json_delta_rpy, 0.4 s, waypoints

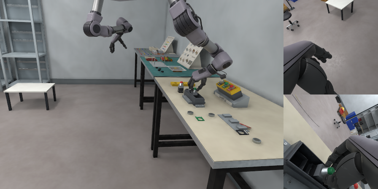R 209 -414 873, 23 30 -93, -73 68 4, 15, tips 15 31 124, 22 61 125, 5 62 126, -12 43 56, -28 40 51. L 251 345 1023, 40 -8 -92, 49 -82 28, 96, tips 15 12 123, 26 -105 124, 5 -106 125, -16 -106 122, -40 -102 103. Base. Camera -789 -935 1211, 68 65 -34, 70 -71 4

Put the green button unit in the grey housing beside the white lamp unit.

{"right": {"position": {"x": 0.1, "y": 0.0, "z": -0.5}, "grip": 0.26, "thumb": {"thumb_x": -0.1, "thumb_y": -6.5, "thumb_z": 0.0}, "index": {"index_x": 1.1, "index_y": 7.5, "index_z": 0.1}, "middle": {"middle_x": 0.0, "middle_y": 7.7, "middle_z": 0.3}, "ring": {"ring_x": 0.3, "ring_y": -1.2, "ring_z": 0.7}, "little": {"little_x": 0.2, "little_y": -1.0, "little_z": 2.0}}, "left": {"position": {"x": 0.0, "y": 0.0, "z": 0.1}}, "base": {"forward": 0.1, "left": -0.2, "turn_left": 0.0}}
